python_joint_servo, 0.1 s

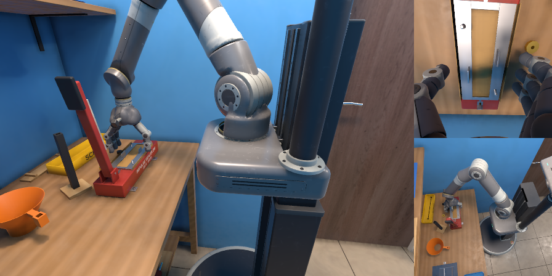R joints 36 30 15 118 -23 37 -20, 496 -184 106, 2 0 -100, 100 -1 2, 119, tips 0 -73 176, 30 70 178, 0 70 178, -30 70 178. Torso joints 811. Base. Camera 85 561 511, 11 -90 -43, -99 -12 -1
arm.servo_j([0.628, 0.531, 0.263, 2.062, -0.408, 0.647, -0.352])
arm.gripper.move(0.119)
arm.move_thumb(0.000, -0.073, 0.176)
arm.move_index(0.030, 0.070, 0.178)
arm.move_middle(0.000, 0.070, 0.178)
arm.move_ring(-0.030, 0.070, 0.178)
torso.move(0.811)
base.move(0.000, 0.000, 0.000)

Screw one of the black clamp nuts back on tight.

arm.servo_j([0.642, 0.511, 0.272, 2.052, -0.405, 0.684, -0.381])
arm.gripper.move(0.120)
arm.move_ring(-0.030, 0.071, 0.178)
